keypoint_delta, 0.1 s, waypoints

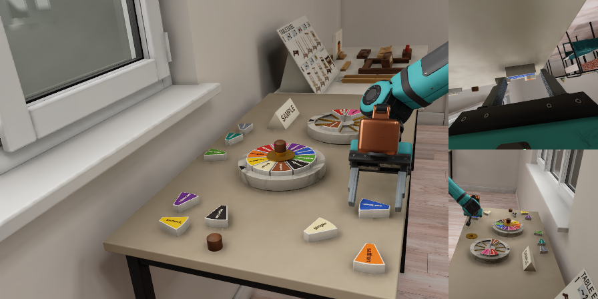R 236 423 694, -33 57 -75, 91 0 -40, 70. Camera 447, -4 38 92, 99 10 0

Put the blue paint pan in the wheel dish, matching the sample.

R500500500523500490477500510
